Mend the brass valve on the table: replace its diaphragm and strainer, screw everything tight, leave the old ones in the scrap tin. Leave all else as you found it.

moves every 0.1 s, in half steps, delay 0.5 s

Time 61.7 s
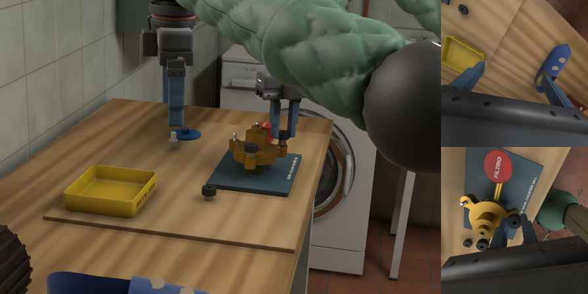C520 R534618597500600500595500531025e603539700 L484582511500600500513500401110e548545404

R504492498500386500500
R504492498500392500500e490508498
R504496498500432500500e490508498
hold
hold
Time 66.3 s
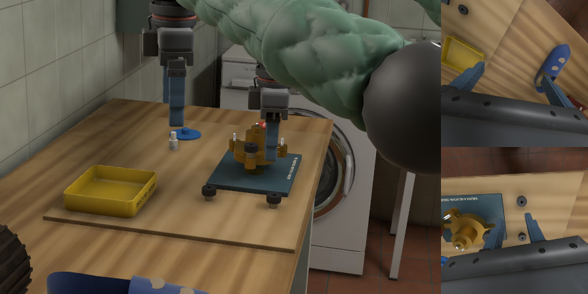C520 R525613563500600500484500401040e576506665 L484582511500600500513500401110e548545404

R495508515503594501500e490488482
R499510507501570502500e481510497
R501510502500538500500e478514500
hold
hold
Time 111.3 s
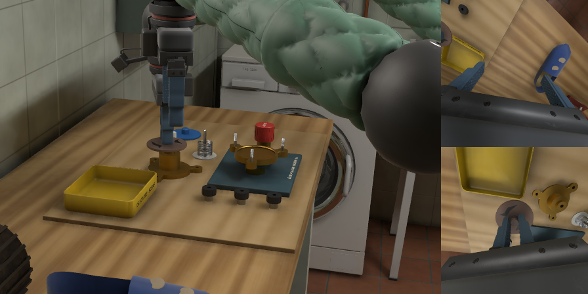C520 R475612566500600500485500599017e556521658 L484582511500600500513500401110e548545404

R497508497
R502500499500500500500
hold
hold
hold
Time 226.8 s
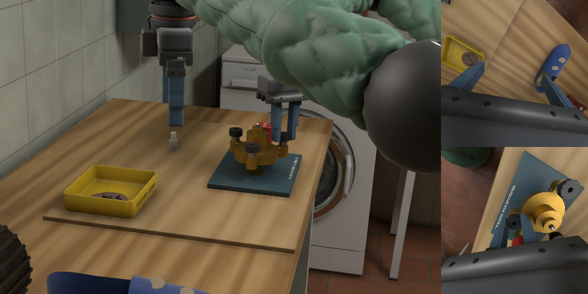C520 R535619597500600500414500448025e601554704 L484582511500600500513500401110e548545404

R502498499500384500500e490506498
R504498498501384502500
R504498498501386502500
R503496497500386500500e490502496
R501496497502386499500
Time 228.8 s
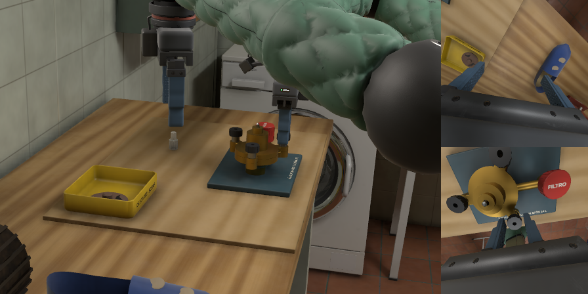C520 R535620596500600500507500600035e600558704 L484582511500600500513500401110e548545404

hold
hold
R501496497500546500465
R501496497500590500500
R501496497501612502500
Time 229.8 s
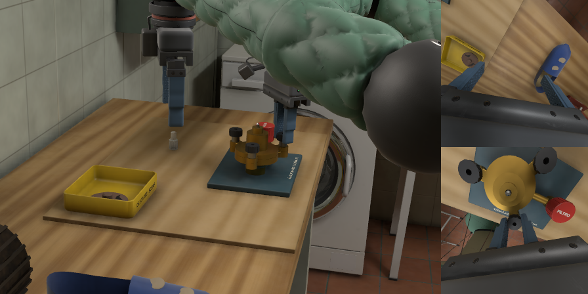C520 R535619596500600500470500595025e600559704 L484582511500600500513500401110e548545404

R503496497500614500500
R503496497500616500500
R504496498500614500500e495496498
R504496498500616500500
R504496498500616500500e491498495
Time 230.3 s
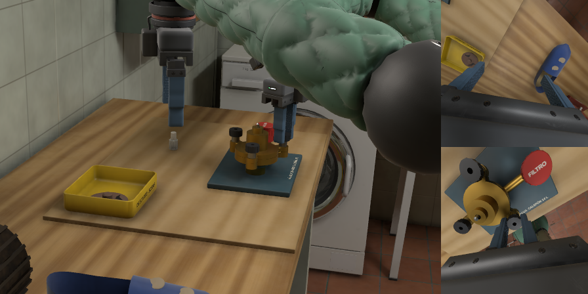C520 R535620596500600500565500576025e600558704 L484582511500600500513500401110e548545403

R503496497500614500500
R503496497500614500500
R503496497501616502500e491494495
R504496498501616502500
R504496498500616500500
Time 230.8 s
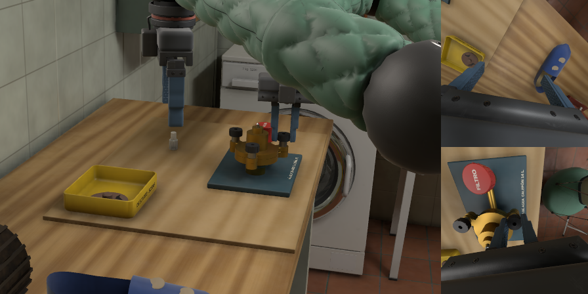C520 R535620596500600500599500484025e600557704 L484582511500600500513500401110e548545403

R504496498500616500500e494492496
R503496497500616500500
R503496497500616500500e492494497
R503496497500612500500
R504496498500592500500
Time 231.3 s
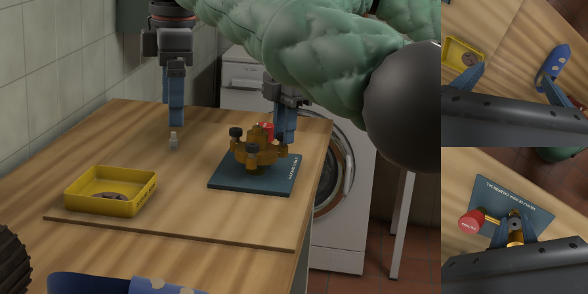C520 R535620596500600500538500408025e600556704 L484582511500600500513500401110e548545403

R504496498500566500500e495496498
R504496498500554500500
R503496497500554500500
R503496497500554500500e489496494
R503496497500552500500
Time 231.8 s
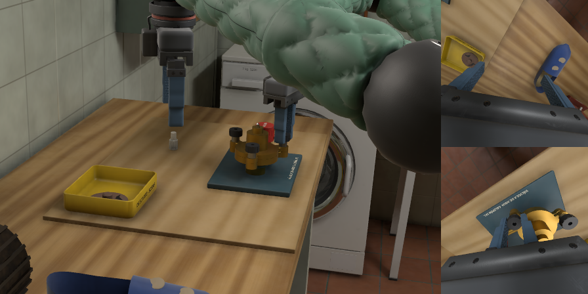C520 R535620596500600500443500418025e600555704 L484582511500600500513500401110e548545404

R504496498500552500500
R504496498500554500500
R504496498500552500500
R504496498500554500500e491496495
R503496497500554500500
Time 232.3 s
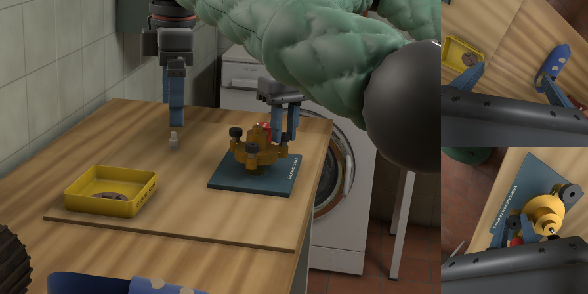C520 R535620596500600500411500455025e601554703 L484582511500600500513500401110e548545404

R503496497500550500500
R503496497500532500500
hold
hold
hold
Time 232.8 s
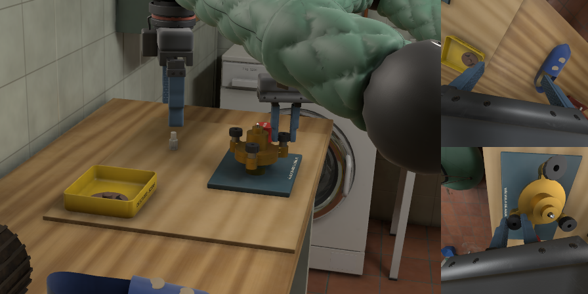C520 R535620596500600500400500501025e601553703 L484582511500600500513500401110e548545403

R502496499
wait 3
R504496498500456500510
R504496498500412500509
R504496498500390500500e489502494
R503496497500386500500
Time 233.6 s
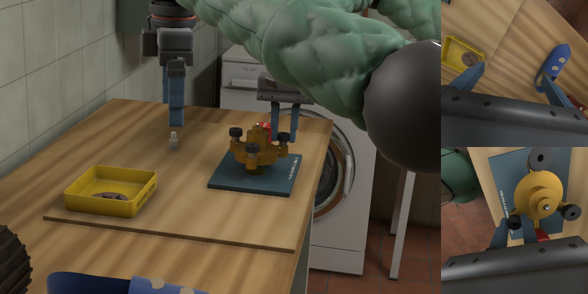C520 R535620596500600500402500519025e601553703 L484582511500600500513500401110e548545403

R503498497500386500500e491504499
R502496499500386500500
R502498499500388500500e490506498
R502496499500386500500
R504498498500388500500
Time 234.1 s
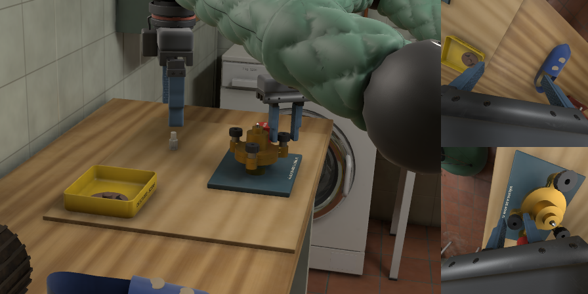C520 R535620596500600500408500462034e601553703 L484582511500600500513500401110e548545404

R503496497500394500500e490502498
R503496497500430500500
R502496499500474500500
hold
hold
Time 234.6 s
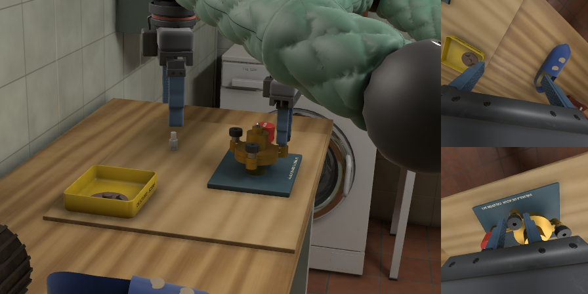C520 R535620596500600500482500402034e601555704 L484582511500600500513500401110e548545404

R504498498501520502466
R502498499501540502500
R502496499500552500500
R502496499500552500500
R502496499500554500500e491498495
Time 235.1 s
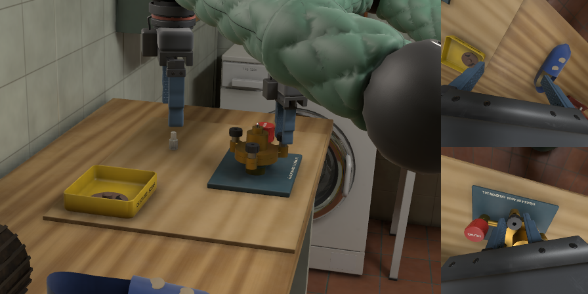C520 R535620596500600500524500403034e600556704 L484582511500600500513500401110e548545404

R502496499500550500500
R502496499500540500500
R502496499500528500500
R504496498500496500500
hold
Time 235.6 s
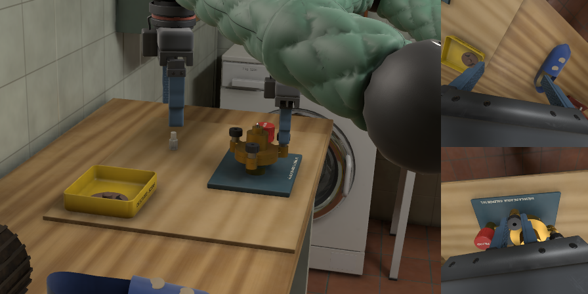C520 R535620596500600500488500401024e601555704 L484582511500600500513500401110e548545404

hold
hold
hold
R502496499500498500516
hold
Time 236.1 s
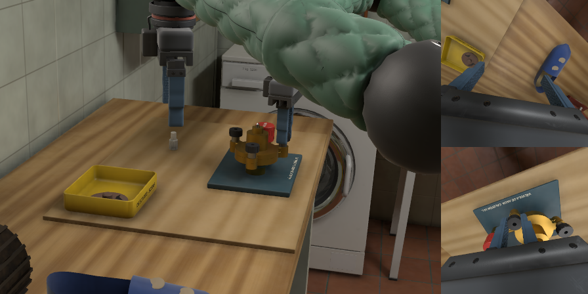C520 R535620596500600500469500405024e601555704 L484582511500600500513500401110e548545404

hold
R504494498
R504482498
R501468497
R498446494501492502500
R495434489502480499500e484472487
R480442474502464499500
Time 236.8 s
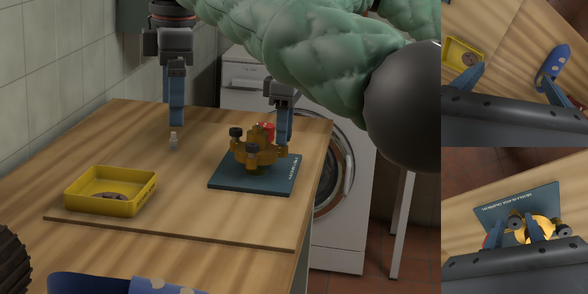C520 R535620596500600500470500405040e601555704 L484582511500600500513500401110e548545404

R464464456500448500500
R446482438500440500500
R440494430500438500500e412442435
R448508437500440500500e420466443
R464518454498442501500e439488458
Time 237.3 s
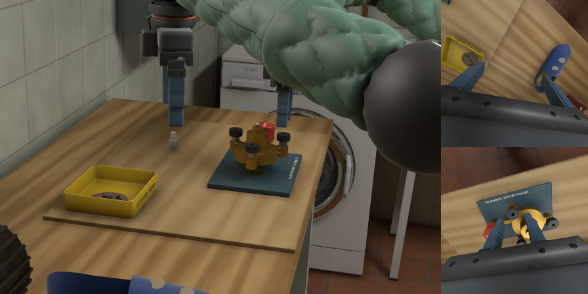C520 R534609595500600500479500402040e601551703 L484582511500600500513500401110e548545404

R482522477498452501500e461502475
R496514491501466502500e475506487
R501506497501482502500e484506494
R501500497
hold
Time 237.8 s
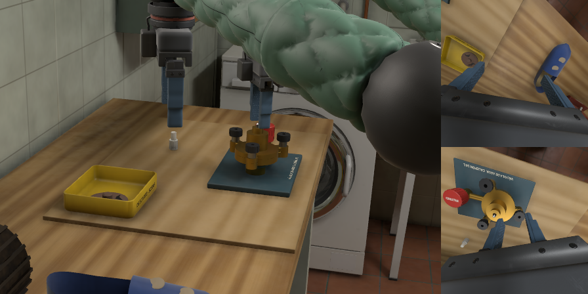C520 R520608580501600501532500405040e584537690 L483582511500600500513500401110e548545404

hold
R504522498
R504544498500502500500
R504546498
R501528497
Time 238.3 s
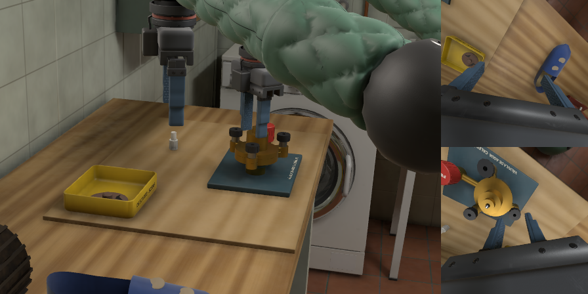C520 R519611579500600500551500414040e580538688 L484582511500600500513500401110e548545404

R502512499
hold
hold
R503496497498500501460
hold
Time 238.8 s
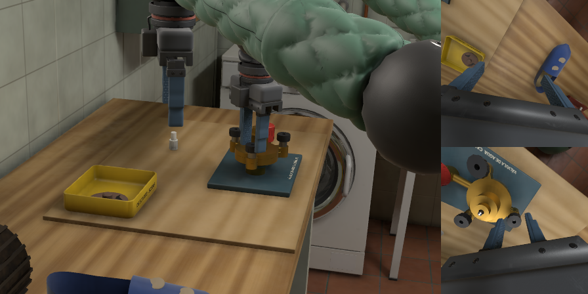C520 R519619578500600500550500413040e578539687 L484582511500600500513500401110e548545404

R502496499500500500500
R502496499
R503496497500504500500
R503496497500522500500
R503496497500540500500e491500493
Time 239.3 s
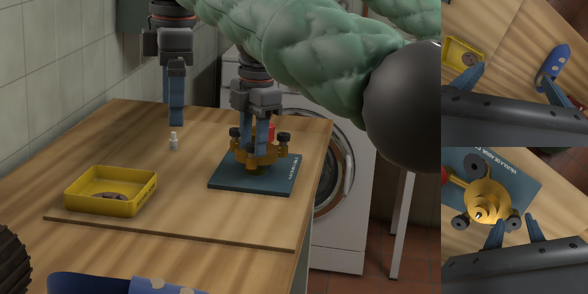C520 R519620578500600500550500413038e578540687 L484582511500600500513500401110e548545404

R503496497500552500500
R503496497500552500500
R503496497500542500500
R504496498500528500500
R504496498500522500500e491502495
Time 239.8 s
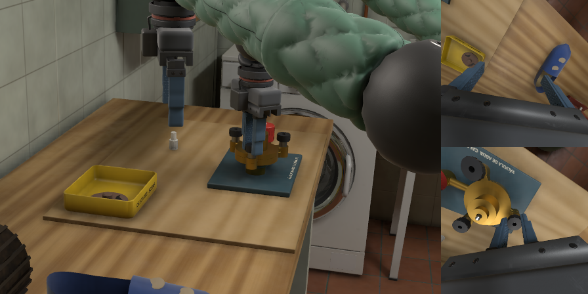C520 R518620579500600500542500409025e578539687 L484582511500600500513500401110e548545404

R504496498500520500500
R503496497500520500500
R503496497500520500500
R504496498500494500500
hold
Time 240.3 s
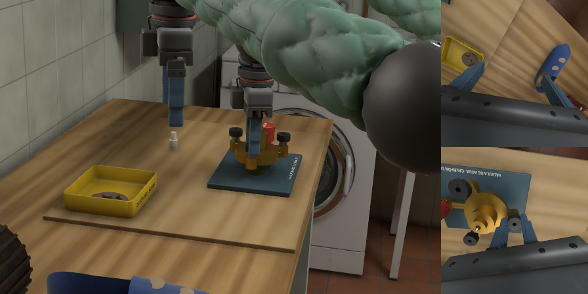C520 R518620579500600500509500400025e578538687 L484582511500600500513500401110e548545404

hold
hold
hold
R502496499500498500516
hold
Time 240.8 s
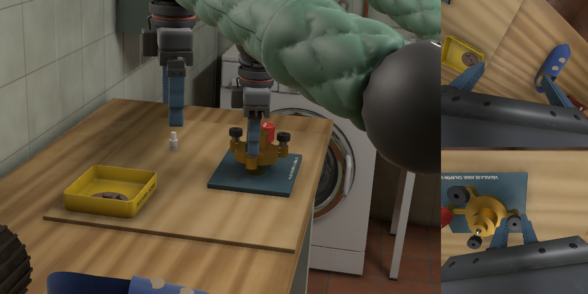C520 R519620579500600500503500400025e578537687 L484582511500600500513500401110e548545404

hold
R502494499
R504482498
R504468498
R501446502500496500500e500494496
R497432508500492500500e507492501
R493442529500486500500e515506511
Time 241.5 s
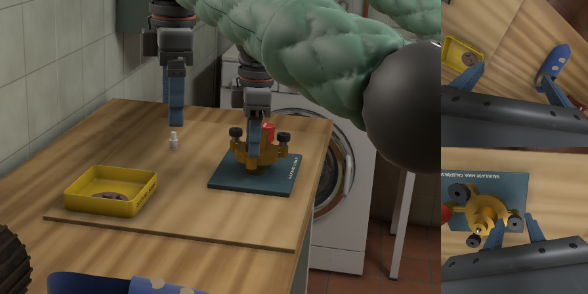C520 R519620579500600500504500400040e579538687 L484582511500600500513500401110e548545404

R487464551500482500500
R478484576500480500500
R473494587502478499500
R478508576503476501500e525542529
R483518553501478502500
